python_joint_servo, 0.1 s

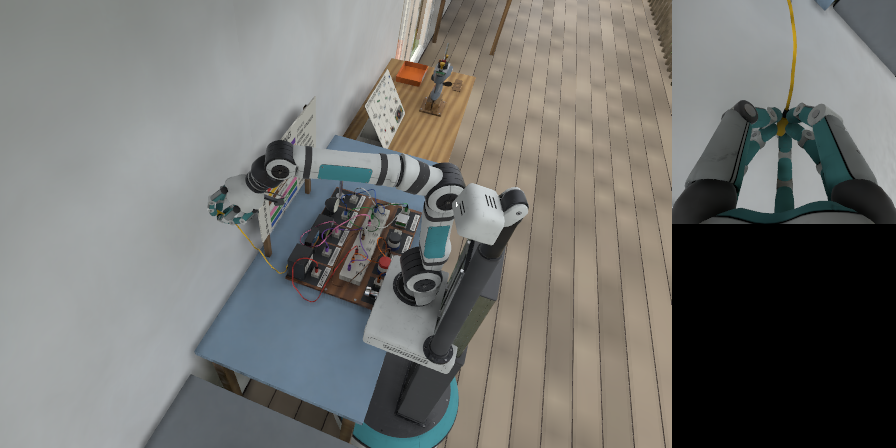R joints -25 -4 87 -3 57 -45, 586 230 1384, 61 23 -76, 18 89 42, 16, tips 0 -18 146, 16 -4 146, 6 7 144, -11 17 146, -15 -5 145. Torso joints 663. Base. Camera 70 810 2196, 21 -62 -76, -93 -37 4
arm.servo_j([-0.432, -0.075, 1.518, -0.056, 0.988, -0.794])
arm.gripper.move(0.016)
arm.move_thumb(0.000, -0.018, 0.146)
arm.move_index(0.016, -0.004, 0.146)
arm.move_middle(0.006, 0.007, 0.144)
arm.move_ring(-0.011, 0.017, 0.146)
arm.move_little(-0.015, -0.005, 0.145)
torso.move(0.663)
base.move(0.000, 0.000, 0.000)

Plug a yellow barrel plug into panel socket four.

arm.servo_j([-0.510, 0.008, 1.393, -0.043, 0.992, -0.803])
arm.gripper.move(0.001)
arm.move_thumb(0.001, -0.008, 0.141)
arm.move_index(-0.004, 0.000, 0.134)
arm.move_middle(0.000, -0.002, 0.137)
arm.move_ring(-0.002, -0.001, 0.135)
arm.move_little(-0.006, 0.007, 0.138)
